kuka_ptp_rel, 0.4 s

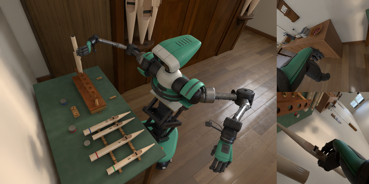R joints 125 110 -94 80 -24 64 20, 447 -616 393, 99 -12 -2, 12 99 -3, 25, tips 15 27 124, 21 67 125, 4 67 125, -13 66 121, -27 64 109. L joints 84 133 -60 125 93 -66 28, 303 537 283, 0 -1 -100, -87 -49 0, 62, tips 15 -9 125, 21 -85 126, 4 -86 125, -12 -86 122, -26 -84 111. Torso joints 218. Base. Camera 850 509 1093, -50 -51 -70, -75 66 6

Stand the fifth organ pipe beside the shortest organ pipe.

R: PTP_REL {A1 -0.10, A2 0.81, A3 -2.83, A4 -0.28, A5 2.32, A6 -0.28, A7 -3.90}
R: GRIP(9.6)
R: SET_thumb({thumb_x 0.0, thumb_y 1.4, thumb_z -0.3})
R: SET_index({index_x -0.5, index_y -1.1, index_z -0.1})
R: SET_middle({middle_x 0.4, middle_y -0.3, middle_z 0.7})
